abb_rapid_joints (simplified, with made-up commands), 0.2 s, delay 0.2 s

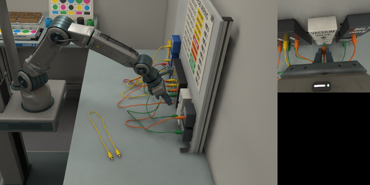R joints 38 32 26 87 -6 31 -15, 706 -184 137, 56 0 -83, 1 -100 1, 13. Torso joints 444. Base. Camera 495 -1257 968, 5 81 -59, 100 -3 4
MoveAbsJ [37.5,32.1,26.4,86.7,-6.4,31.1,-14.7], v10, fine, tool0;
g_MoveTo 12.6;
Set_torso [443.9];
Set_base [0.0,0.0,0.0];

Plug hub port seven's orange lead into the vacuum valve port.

MoveAbsJ [38.1,33.0,27.3,84.9,-5.8,31.8,-15.7], v40, fine, tool0;
g_MoveTo 0.0;
